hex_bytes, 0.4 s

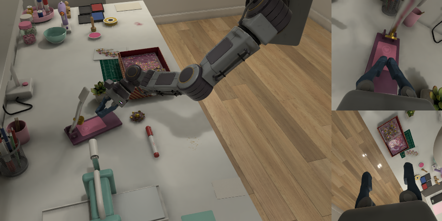R 52 286 1199, -15 98 -16, -99 -15 -3, 72. L -227 717 814, -69 54 -47, -56 0 83, 0. Base. Camera 775, 0 66 76, 100 0 0

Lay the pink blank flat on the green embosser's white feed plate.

8008008008008008000008498059A87EC830817800800800800
